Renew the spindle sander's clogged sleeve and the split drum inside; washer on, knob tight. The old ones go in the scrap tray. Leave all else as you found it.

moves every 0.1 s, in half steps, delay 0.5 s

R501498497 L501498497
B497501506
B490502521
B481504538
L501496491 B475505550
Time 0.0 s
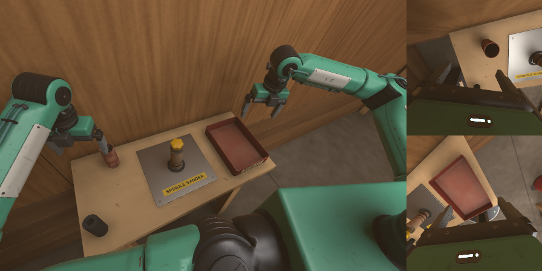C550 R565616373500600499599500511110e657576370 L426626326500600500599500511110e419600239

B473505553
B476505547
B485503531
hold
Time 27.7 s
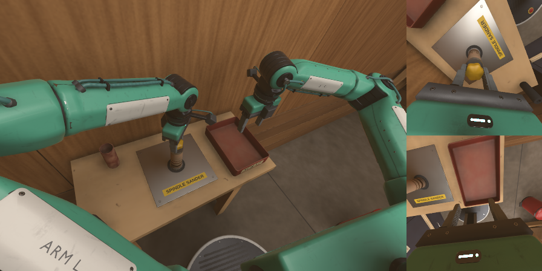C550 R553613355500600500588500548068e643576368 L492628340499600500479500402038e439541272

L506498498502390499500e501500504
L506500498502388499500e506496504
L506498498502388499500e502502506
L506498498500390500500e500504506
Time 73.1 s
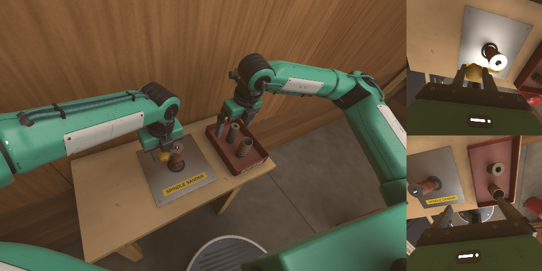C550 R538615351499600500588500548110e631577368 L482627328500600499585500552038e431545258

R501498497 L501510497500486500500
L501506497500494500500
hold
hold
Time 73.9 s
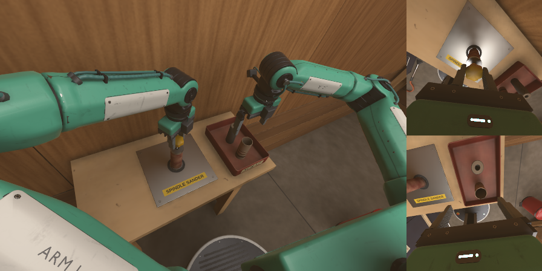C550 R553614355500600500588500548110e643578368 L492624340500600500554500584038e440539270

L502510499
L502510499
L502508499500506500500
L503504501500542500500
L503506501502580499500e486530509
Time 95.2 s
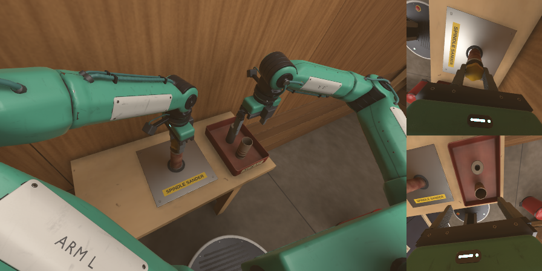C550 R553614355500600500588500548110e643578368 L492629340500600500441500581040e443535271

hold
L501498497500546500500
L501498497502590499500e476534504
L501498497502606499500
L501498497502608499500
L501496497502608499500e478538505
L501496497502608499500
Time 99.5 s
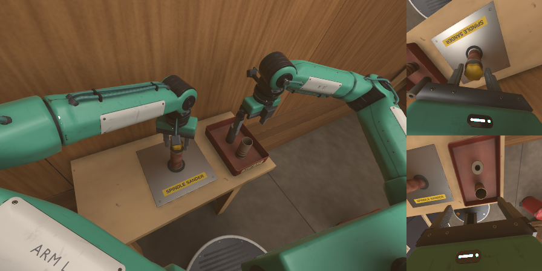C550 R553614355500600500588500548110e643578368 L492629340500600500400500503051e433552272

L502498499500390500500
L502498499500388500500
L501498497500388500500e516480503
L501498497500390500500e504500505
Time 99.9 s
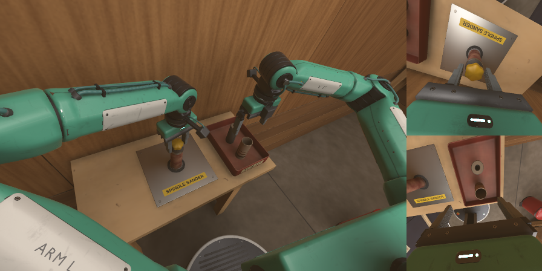C550 R553614355500600500588500548110e643578368 L492629340500600500424500435051e435547272

L501498497500390500500e504500507
L502498499500388500500e500504506
L504498499500388500500e504500505
L501498497500388500500e497508505
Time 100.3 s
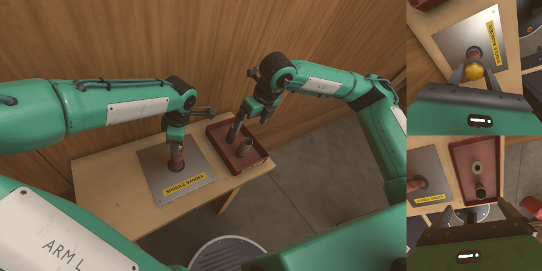C550 R553614355500600500588500548110e643578368 L492629340500600500506500400051e439541271

L501496497500390500500
L501498497499390498500e502502506
L502498499499388498500e500506506
L500500500500388500500e497510505
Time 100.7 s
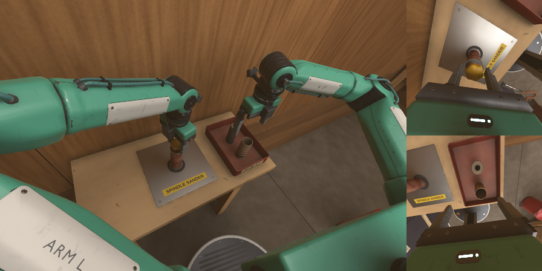C550 R553614355500600500588500548110e643578368 L492629340500600501578500437051e439540271

L501498497500388500500e502504506
L503498497500396500460
L501496497500430500460e506494504
L502498499500466500460
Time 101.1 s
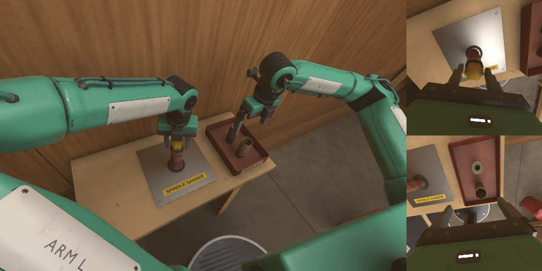C550 R553614355500600500588500548110e643578368 L492629340500600500599500514051e440539271

L501498497500488500490e495510504
L501498497500498500490
L501498497500500500490
hold
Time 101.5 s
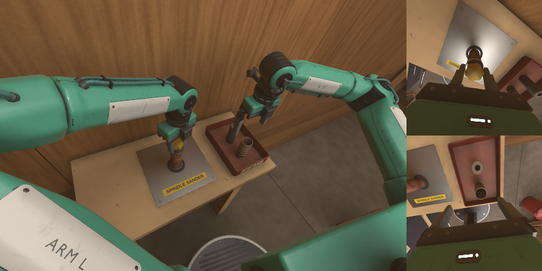C550 R553614355500600500588500548110e643578368 L492629340500600500566500575043e440539271

hold
hold
L501498497500544500500
L501498497500588500500
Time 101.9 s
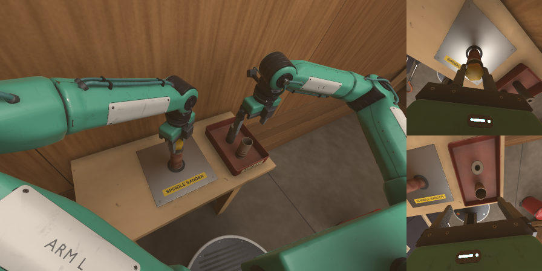C550 R553614355500600500588500548110e643578368 L492629340500600500554500584038e440540271

L501498497500606500500e483532506
L502498499500606500500
L502498499500606500500
L502496499500606500500e485528505
L502496499500606500500
L502496499500606500500
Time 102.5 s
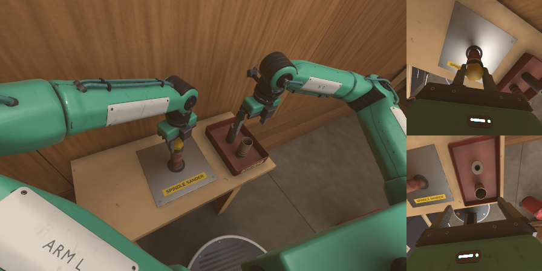C550 R553614355500600500588500548110e643578368 L492629340500600500577500564038e438542271

L502496499502606499500e489524504
L502496499502606499500
L502496499502606499500e501500502
L502496499502606499500
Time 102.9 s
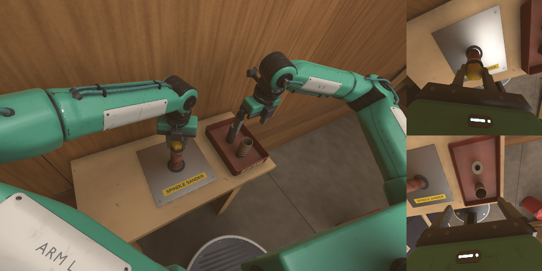C550 R553614355500600500588500548110e643578368 L492629340500600500600500500038e435548272

L502496499502606499500
L502496499502606499500e503500501
L501496497502606499500
L501496497502606499500
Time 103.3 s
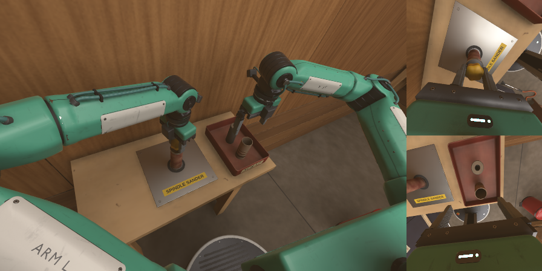C550 R553614355500600500588500548110e643578368 L492629340500600500563500422038e433552272

L501496497502606499500e501500502
L501496497502604499500
L501496497502594499500
L501496497502580499500
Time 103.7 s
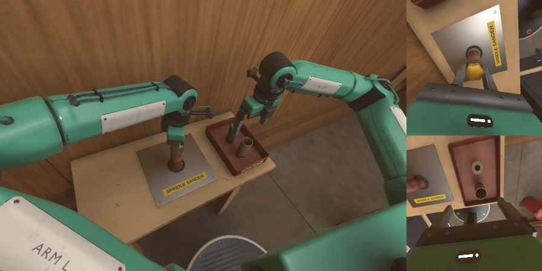C550 R553614355500600500588500548110e643578368 L492629340500600500499500400038e433552272

L501496497502566499500e500500500
L501496497502554499500e508484499
L501496497500544500500
L501496497500536500500
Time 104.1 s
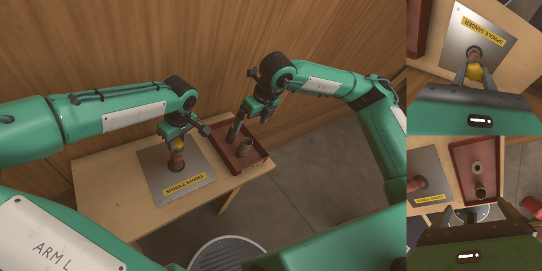C550 R553614355500600500588500548110e643578368 L492629340499600500429499430038e433552272

L501496497500524500500
hold
hold
L501496496500508500529
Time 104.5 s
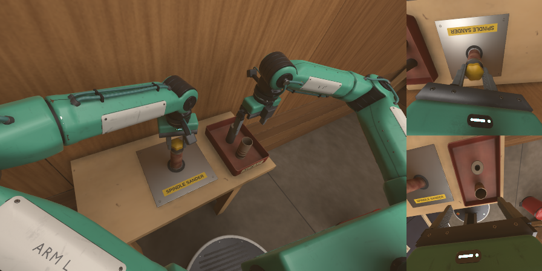C550 R553614355500600500588500548110e643578368 L492629340499600500402499480038e433551272

hold
L501498497
hold
L502498499500500500540
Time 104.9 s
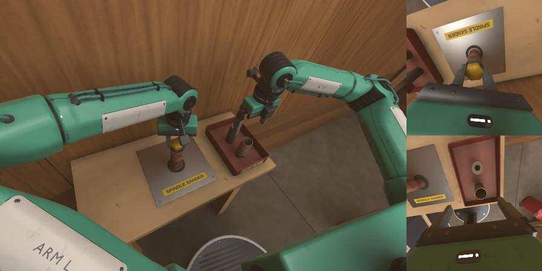C550 R553614355500600500588500548110e643578368 L492629340500600500400500493039e433551272

L502488499500496500540
L501474497500492500521
L500456494500486500500
L496440489500482500500
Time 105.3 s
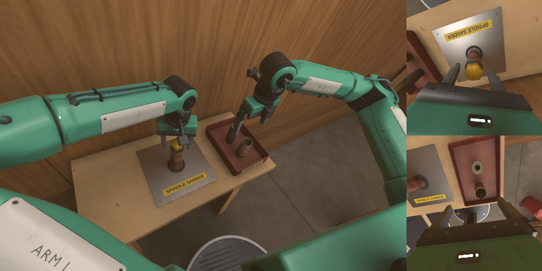C550 R553614355500600500588500548110e643578368 L492629340500600500400500495068e433551272

L485434467500482500500
L473438444500482500500
L462448428500482500500
L461460425500482500500
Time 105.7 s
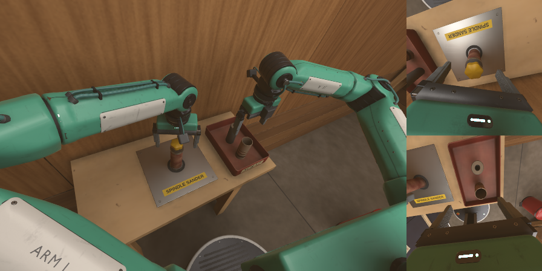C550 R553614355500600500588500548110e643578368 L492627340500600500400500493110e433550271

L463472432499484503500
L471482444499488503500
L481488460498492501500
L489492474
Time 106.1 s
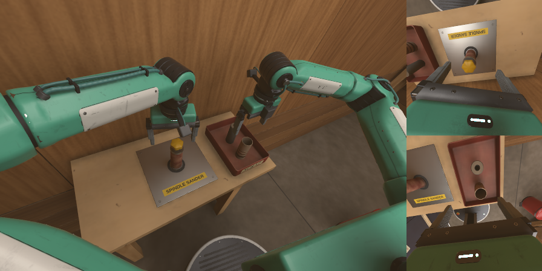C550 R553614355500600500588500548110e643578368 L489615335500600500402500481110e431546261

hold
hold
hold
hold
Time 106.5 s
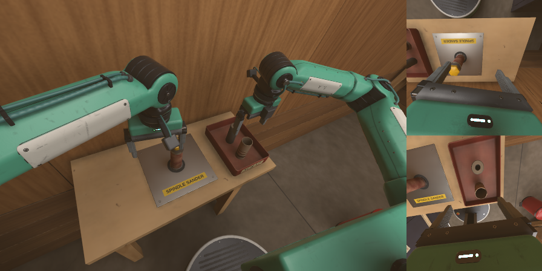C550 R553614355500600500588500548110e643578368 L481608319500600501405500468110e426550245

hold
hold
hold
hold
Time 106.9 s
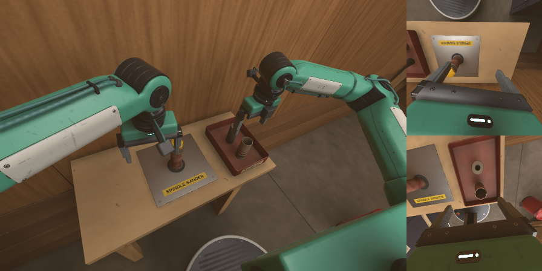C550 R553614355500600500588500548110e643578368 L479607316500600500406500467110e425551241

hold
hold
hold
hold
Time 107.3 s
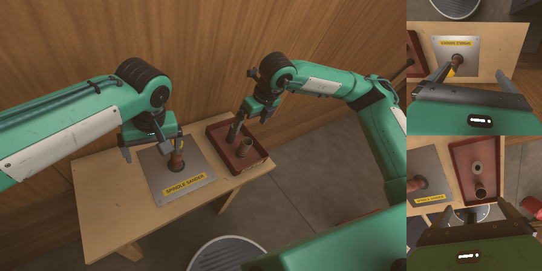C550 R553614355500600500588500548110e643578368 L479607316500600500406500467110e425551241

hold
hold
hold
hold
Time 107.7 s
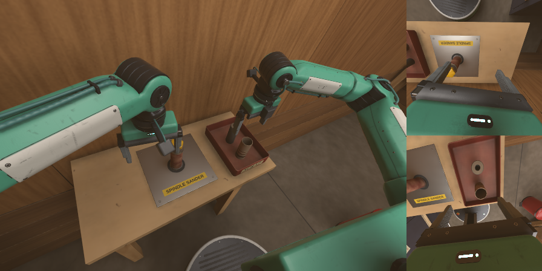C550 R553614355500600500588500548110e643578368 L479607316500600500406500467110e425551241

done
